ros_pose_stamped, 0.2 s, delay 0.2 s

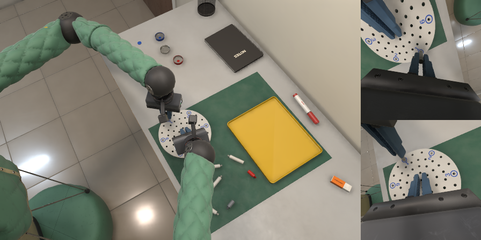R 767 -129 24, 13 70 -70, 98 -18 0, 7. L 740 -50 50, -1 0 -100, -75 66 0, 11. Camera 597 -501 934, 18 41 -89, 87 -49 -6
right_pose: {position: {x: 0.7670, y: -0.1289, z: 0.0244}, orientation: {x: -0.709, y: -0.589, z: -0.299, w: 0.246}}
right_gripper: {position: 0.0074}
left_pose: {position: {x: 0.7398, y: -0.0497, z: 0.0500}, orientation: {x: 0.413, y: -0.911, z: 0.000, w: 0.003}}
left_gripper: {position: 0.0107}

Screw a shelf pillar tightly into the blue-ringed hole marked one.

right_pose: {position: {x: 0.7661, y: -0.1288, z: 0.0189}, orientation: {x: -0.711, y: -0.590, z: -0.294, w: 0.245}}
right_gripper: {position: 0.0087}
left_pose: {position: {x: 0.7407, y: -0.0489, z: 0.0494}, orientation: {x: -0.026, y: -1.000, z: -0.001, w: 0.004}}
left_gripper: {position: 0.0000}
